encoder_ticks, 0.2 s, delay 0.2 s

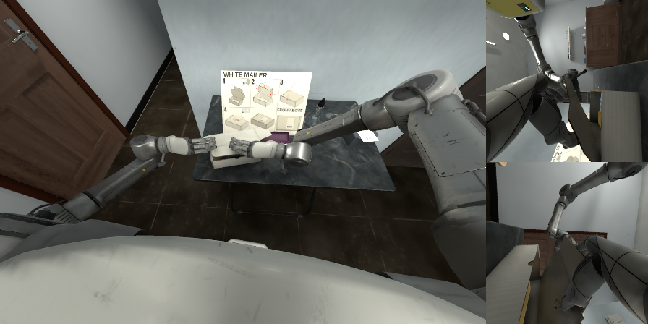R joints 81 30 -125 83 -105 -54 135, 551 85 142, 59 72 -37, -57 70 44, 83, tips 11 2 134, 23 102 135, 6 100 135, -11 101 131. L joints 4 48 -26 90 -35 55 17, 534 235 142, 71 -59 -39, 43 79 -43, 80, tips 11 -4 134, 25 -100 135, 7 -100 136, -11 -101 131. Torso joints 766. Base. Camera 123 13 700, 52 8 -85, 16 -99 0
2967,2392,621,2989,852,1436,3583,83,11,2,134,23,102,135,6,100,135,-11,101,131,2088,2600,1750,3067,1648,2668,2239,80,11,-4,134,25,-100,135,7,-100,136,-11,-101,131,766,0,0,2048

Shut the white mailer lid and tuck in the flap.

2973,2401,609,2984,790,1433,3490,86,10,-1,134,27,100,135,6,102,135,-11,103,131,2087,2596,1771,3029,1625,2744,2105,86,10,0,134,26,-101,135,7,-103,136,-11,-103,131,766,0,0,2048
